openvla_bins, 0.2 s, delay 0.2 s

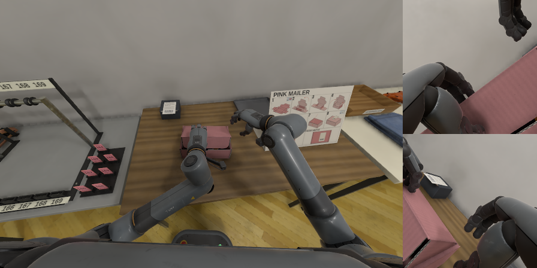R 166 -31 607, -20 37 91, -48 -84 23, 47, tips 17 15 123, 26 78 125, 6 78 125, -15 78 121. L 0 20 605, 0 11 99, -1 99 -11, 43, tips 17 -17 123, 26 -76 125, 6 -77 124, -15 -76 121. Base. Head 2 49. Camera 1381, 0 -65 -76

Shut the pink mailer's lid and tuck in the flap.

128 128 128 128 128 128 125 128 128 128 128 128 128 128 128 128 128 128 128 127 132 129 109 127 128 125 129 131 129 128 125 129 128 126 129 128 125 128 128 128 128 128 128
